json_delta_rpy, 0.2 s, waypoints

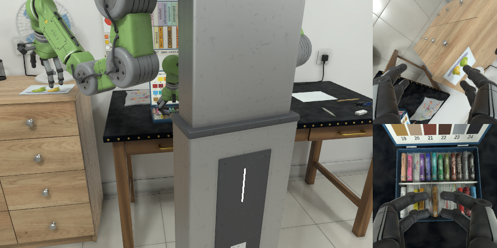R 511 -50 31, 37 -8 -92, -20 -98 0, 19, tips 18 -18 131, 18 18 130, -18 18 130, -18 -18 130. L 541 430 243, 43 11 -90, 79 43 43, 112, tips 18 64 147, 18 -64 147, -18 -64 147, -18 64 147. Base. Camera -681 342 506, 86 -33 -39, -36 -93 0

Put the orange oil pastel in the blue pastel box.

{"right": {"position": {"x": 2.5, "y": -18.2, "z": 33.3}, "rotation": {"roll": 0.4, "pitch": 0.9, "yaw": 2.5}, "grip": 0.17, "thumb": {"thumb_x": 0.0, "thumb_y": -0.9, "thumb_z": -0.8}, "index": {"index_x": 0.0, "index_y": 1.0, "index_z": 0.0}, "middle": {"middle_x": 0.0, "middle_y": 0.0, "middle_z": -0.1}, "ring": {"ring_x": 0.0, "ring_y": 0.0, "ring_z": -0.1}}, "left": {"position": {"x": -0.1, "y": 0.0, "z": 0.1}, "rotation": {"roll": 0.1, "pitch": 0.0, "yaw": 0.0}, "thumb": {"thumb_x": 0.0, "thumb_y": -0.1, "thumb_z": 0.0}, "index": {"index_x": 0.0, "index_y": 0.1, "index_z": 0.5}, "middle": {"middle_x": 0.0, "middle_y": -0.3, "middle_z": 0.0}, "ring": {"ring_x": 0.0, "ring_y": 0.0, "ring_z": 0.1}}, "base": {"forward": -0.1, "left": 0.1, "turn_left": 0.0}}
